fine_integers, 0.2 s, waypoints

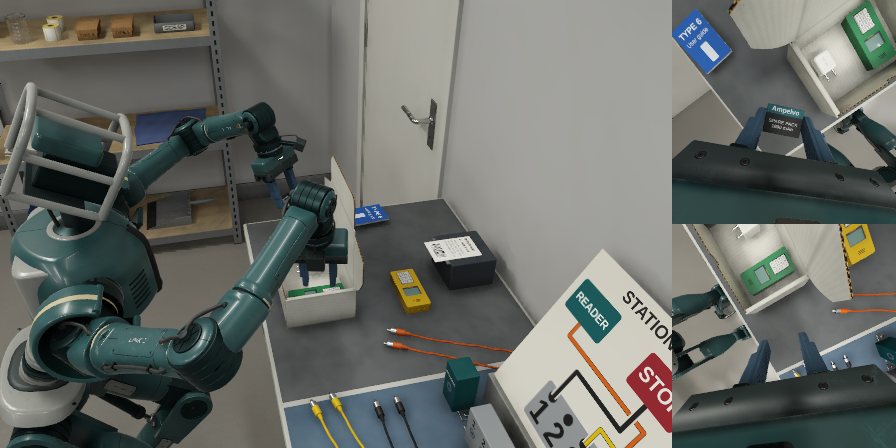R 474 -188 1047, 7 20 -98, 96 -27 2, 40. L 475 195 995, 24 -19 -95, -74 -67 -5, 49. Base. Camera 298 -1069 1796, 19 80 -57, 97 -23 0
47412,-18753,104734,-23984,-18192,-2773,4003,47504,19461,99513,27644,-12336,4642,4906,0,0,0

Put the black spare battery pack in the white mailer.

52046,-20882,104734,-22585,-19916,-2243,4003,46810,16543,99513,26410,-14515,4216,4000,35,2,-4
